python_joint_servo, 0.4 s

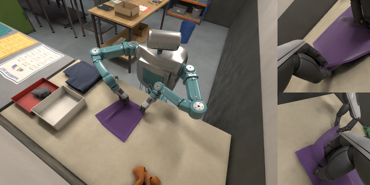R joints 100 45 -90 112 103 -55 -33, 465 -86 818, 0 1 -100, -5 100 1, 26, tips 15 26 124, 21 67 126, 4 67 125. L joints 104 37 -101 143 33 -94 102, 458 96 828, 18 -2 -98, -98 10 -18, 0, tips 16 -41 123, 20 -56 125, 5 -55 124. Torso joints 156. Base. Camera 923 282 1684, -55 -29 -79, -54 84 7
right.servo_j([1.742, 0.793, -1.567, 1.958, 1.804, -0.956, -0.567])
right.gripper.move(0.026)
right.move_thumb(0.015, 0.026, 0.124)
right.move_index(0.021, 0.067, 0.126)
right.move_middle(0.004, 0.067, 0.125)
left.servo_j([1.818, 0.642, -1.770, 2.497, 0.572, -1.632, 1.784])
left.gripper.move(0.000)
left.move_thumb(0.016, -0.041, 0.123)
left.move_index(0.020, -0.056, 0.125)
left.move_middle(0.005, -0.055, 0.124)
torso.move(0.156)
base.move(0.000, 0.000, 0.000)

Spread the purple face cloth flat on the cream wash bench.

right.servo_j([1.732, 0.792, -1.564, 1.947, 1.816, -0.959, -0.590])
right.gripper.move(0.031)
right.move_thumb(0.015, 0.023, 0.125)
right.move_index(0.021, 0.070, 0.126)
right.move_middle(0.004, 0.071, 0.126)
left.servo_j([1.819, 0.642, -1.770, 2.496, 0.573, -1.631, 1.783])
left.move_thumb(0.017, -0.057, 0.117)
left.move_index(0.020, -0.044, 0.120)
left.move_middle(0.005, -0.051, 0.122)
